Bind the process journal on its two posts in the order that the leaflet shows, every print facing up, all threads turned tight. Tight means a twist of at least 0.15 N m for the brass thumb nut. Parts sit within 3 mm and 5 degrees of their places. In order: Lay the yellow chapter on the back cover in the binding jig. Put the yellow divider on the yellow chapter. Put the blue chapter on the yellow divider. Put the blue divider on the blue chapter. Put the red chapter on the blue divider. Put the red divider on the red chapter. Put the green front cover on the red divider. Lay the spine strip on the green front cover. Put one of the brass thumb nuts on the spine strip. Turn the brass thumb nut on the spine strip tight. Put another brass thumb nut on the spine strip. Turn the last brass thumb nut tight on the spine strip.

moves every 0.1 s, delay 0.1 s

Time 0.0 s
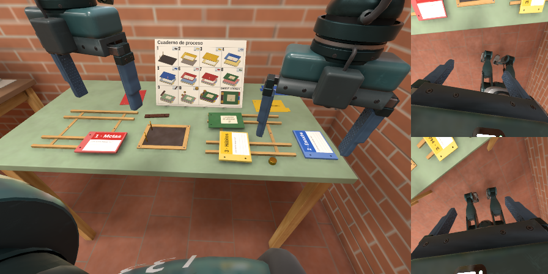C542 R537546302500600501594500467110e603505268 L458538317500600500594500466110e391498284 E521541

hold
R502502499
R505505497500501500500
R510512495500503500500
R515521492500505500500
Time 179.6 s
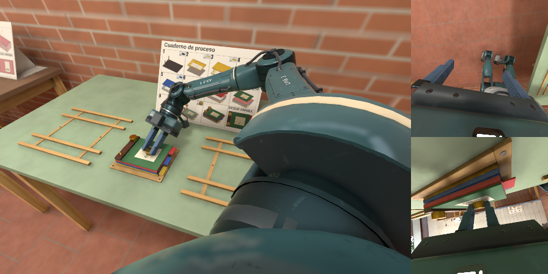C543 R452604345455557432583500445030e541543356 L406538211500600500558500581110e419497138 E446543

hold
hold
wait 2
R501498500
R501493500
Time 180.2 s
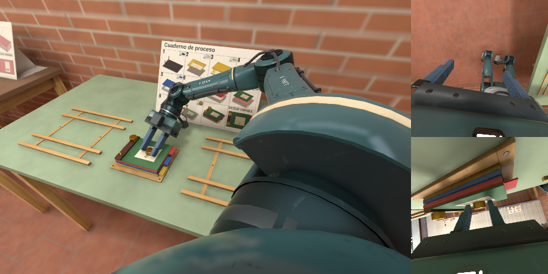C543 R452604344455557431584500445037e541543356 L406538211500600500558500581110e419497138 E446543

R501483500
R500475500
R500473500e506488500
R500476499501500499500
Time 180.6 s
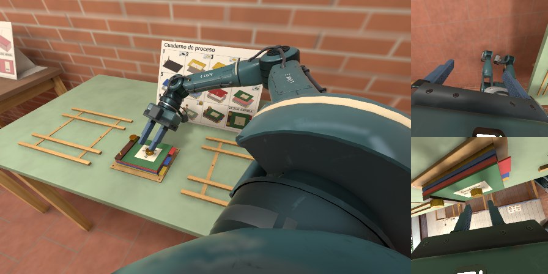C543 R452595344455557432584500445037e543540356 L406538211500600500558500581110e419497138 E446543

R498489498505500497500
R497504497510500493500
R497512496517500488500
R498513497522500485500
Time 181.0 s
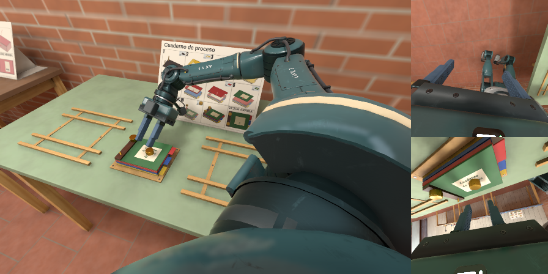C543 R451595343464575445584500445037e543536356 L406538211500600500558500581110e419497138 E446543

R500510499524500484500
R501506502524500483500
R503500505524500483500e477477500
R504495507524500484500e475474498
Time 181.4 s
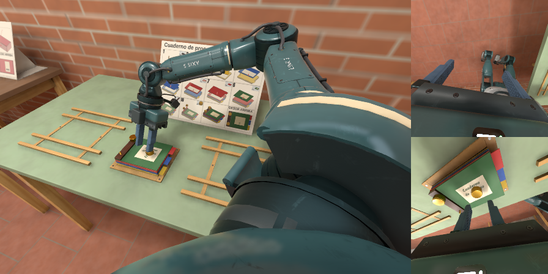C543 R452598344482595473583500445037e535528356 L406538211500600500558500581110e419497138 E446543

R504492506520500486500e477478497
R504492505515498489519e480482496
R502494503509490494500e489491498
R501497501504480498500e496499500
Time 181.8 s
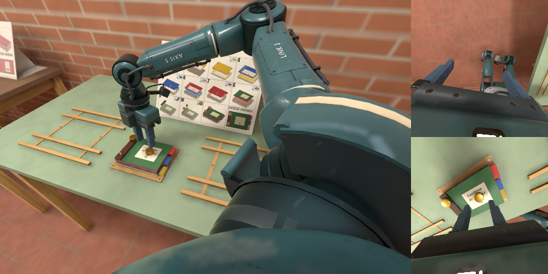C543 R453594346498600496587500450050e527520355 L406538211500600500558500581110e419497138 E446543

R501499500501471499500
R500499500501464500500
R500499500501461500500e498501500
R501499501500462500500
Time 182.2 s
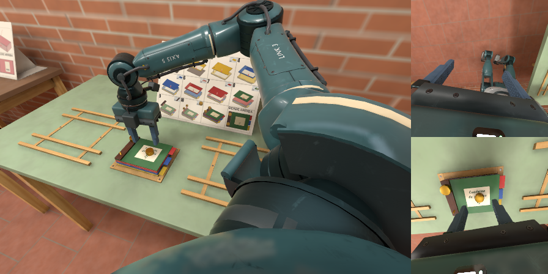C543 R454594346500600498600500499056e526521355 L406538211500600500558500581110e419497138 E446543

R500499501500464500500
R500500500501469500500
R500500500501481500500
R500500500501493500500
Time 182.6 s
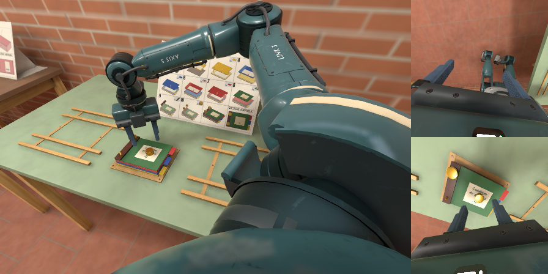C543 R454593346501600499591500541056e526522355 L406538211500600500558500581110e419497138 E446543

hold
R500500500501497501500
R500500500500477501500e500497499
R500499501500458500500
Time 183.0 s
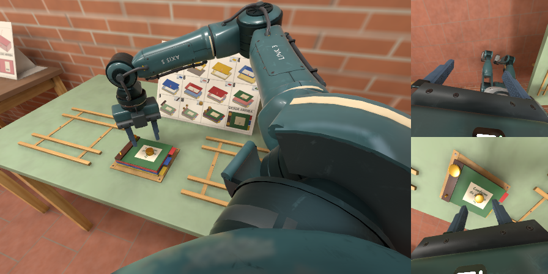C543 R454593346500600500583500556056e526521355 L406538211500600500558500581110e419497138 E446543

R499499500500468500500
R500500500
hold
R500500500500500500500
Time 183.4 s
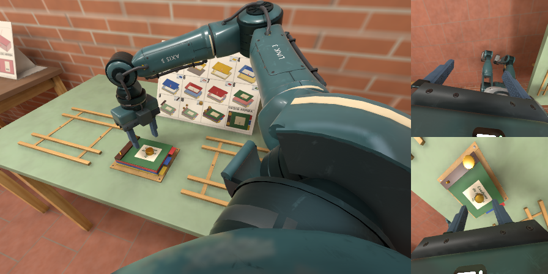C543 R454593346500600500564500577056e526522355 L406538211500600500558500581110e419497138 E446543

hold
R500501500500500500482
R500505500
R500510500
R500515500
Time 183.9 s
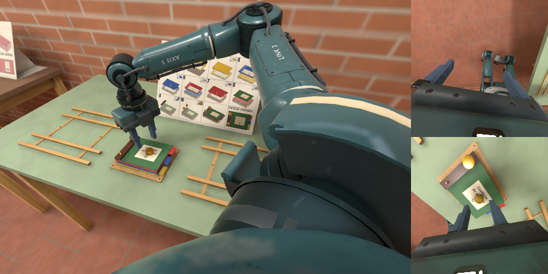C543 R454595346500600500564500577038e526523355 L406538211500600500558500581110e419497138 E446543

R501519500
R500521500
R500520500
R500515500
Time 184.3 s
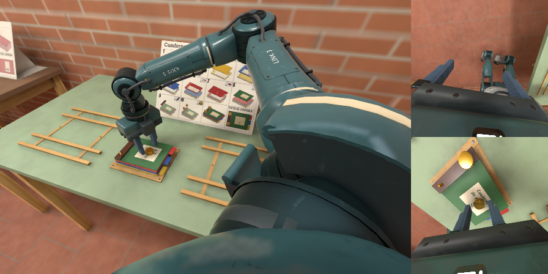C543 R454605346500600500564500577038e524526356 L406538211500600500558500581110e419497138 E446543

R501510500
R500506500
R500505500500500500479
hold
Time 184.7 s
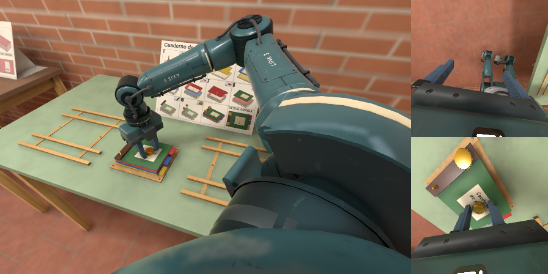C543 R453607346500600500564500577037e524527356 L406538211500600500558500581110e419497138 E446543

hold
hold
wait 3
R501501501500500499490
R501499501
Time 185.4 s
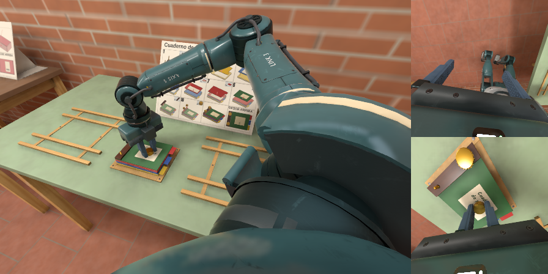C543 R453607346500600500564500577024e524527356 L406538211500600500558500581110e419497138 E446543

R501493501
R501485501
R500481500e504491499
R500482500e504491499
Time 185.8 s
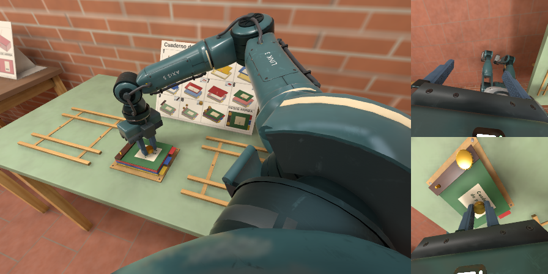C543 R454601346500600500564500577023e525525356 L406538211500600500558500581110e419497138 E446543

R500487500e502493499
R500491500
hold
hold
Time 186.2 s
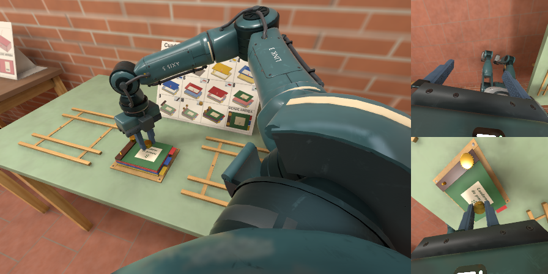C543 R454598346500600500564500577023e526523355 L406538211500600500558500581110e419497138 E446543

hold
R493500500500496500500
R485500499500491500500
R474500498500484500500
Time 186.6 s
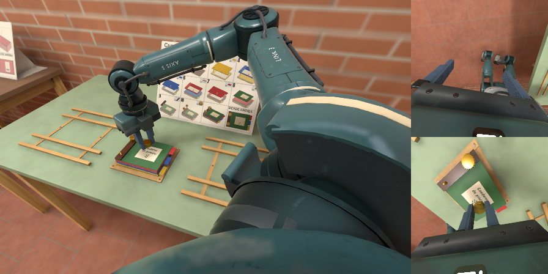C543 R452598346500600500561500579023e522523355 L406538211500600500558500581110e419497138 E446543

R466501498501479501500
R462503497501476501500
R462504497500476501500
R469504498500482500500
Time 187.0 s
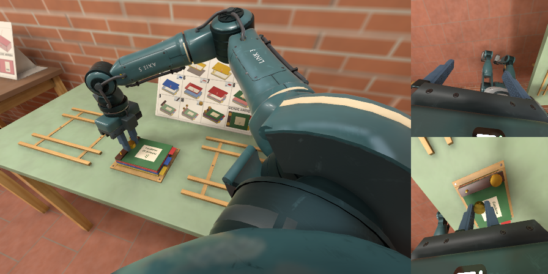C543 R437598345500600500532500595023e507525352 L406538211500600500558500581110e419497138 E446543

R476504499500488500500
R484503499500490501500
R491502499500491501500
R496500500500495500500
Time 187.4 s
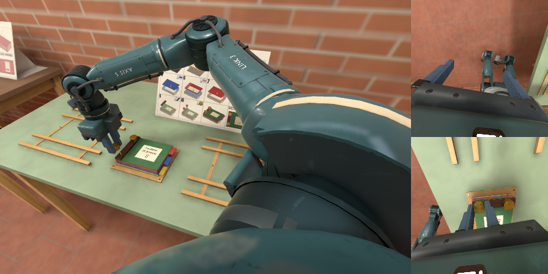C543 R428600344500600500513500599023e500527350 L406538211500600500558500581110e419497138 E446543

hold
hold
hold
R506502499500498500500
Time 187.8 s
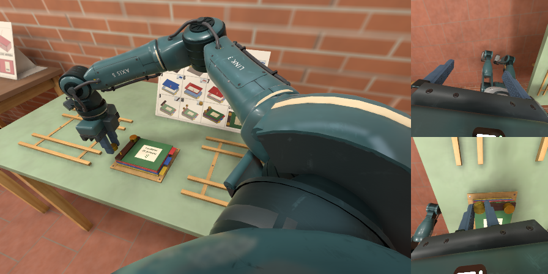C543 R427600344500600500511500599023e500527350 L406538211500600500558500581110e419497138 E446543

R512503498500495500500
R511504499500496500500e509498503
R507505499500497500500e504497501
R503504499e504500501
